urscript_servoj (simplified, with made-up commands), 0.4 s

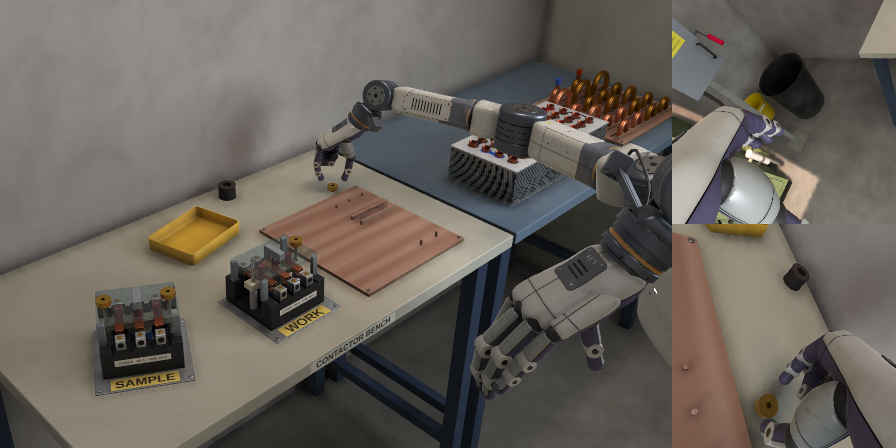R joints 76 72 -70 36 101 -58 -33, 540 -752 33, 0 0 -100, 99 -16 0, 24, tips 15 20 124, 15 74 126, 6 43 75, -10 40 66, -21 39 59. L joints 129 57 -84 88 91 -98 31, 527 337 390, 0 0 -100, -100 0 0, 96, tips 15 12 123, 21 -106 124, 4 -106 125, -13 -107 122, -28 -104 102. Torso joints 558. Base. Camera 836 895 904, -16 -84 -51, -99 17 3
right: servoj([1.3339, 1.2574, -1.2303, 0.6284, 1.7671, -1.0178, -0.5702])
right: rq_move(192)
right: set_thumb([0.015, 0.020, 0.124])
right: set_index([0.015, 0.074, 0.126])
right: set_middle([0.006, 0.043, 0.075])
right: set_ring([-0.010, 0.040, 0.066])
right: set_little([-0.021, 0.039, 0.059])
left: servoj([2.2524, 0.9950, -1.4593, 1.5389, 1.5865, -1.7133, 0.5471])
left: rq_move(0)
left: set_thumb([0.015, 0.012, 0.123])
left: set_index([0.021, -0.106, 0.124])
left: set_middle([0.004, -0.106, 0.125])
left: set_ring([-0.013, -0.107, 0.122])
left: set_little([-0.028, -0.104, 0.102])
set_torso([0.558])
set_base([0.000, 0.000, 0.0000])

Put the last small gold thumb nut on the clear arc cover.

right: servoj([1.2920, 1.2436, -1.2208, 0.6038, 1.7945, -0.9904, -0.5958])
right: rq_move(210)
right: set_thumb([0.015, 0.022, 0.124])
right: set_index([0.015, 0.070, 0.126])
right: set_middle([0.006, 0.043, 0.074])
right: set_ring([-0.011, 0.040, 0.066])
right: set_little([-0.021, 0.040, 0.059])
set_base([0.000, 0.000, -0.0004])
